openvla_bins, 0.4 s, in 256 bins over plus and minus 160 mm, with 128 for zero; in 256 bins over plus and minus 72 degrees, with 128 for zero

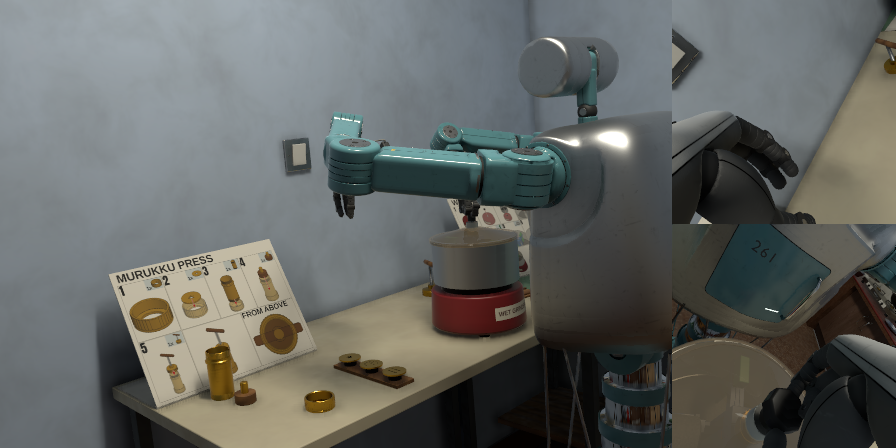R 330 -14 1687, 10 99 14, 13 13 -98, 18, tips 16 23 106, 17 68 107, 6 44 72. L 27 -30 1627, 9 99 13, 28 10 -96, 34, tips 15 -22 125, 24 -72 125, 6 -71 126. Base. Camera 528, -10 -99 -14

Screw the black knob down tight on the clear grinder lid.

129 128 130 136 210 140 6 129 130 128 128 126 128 128 128 125 128 128 128 128 128 128 91 128 128 128 128 128 128 128 128 128 128 128 128
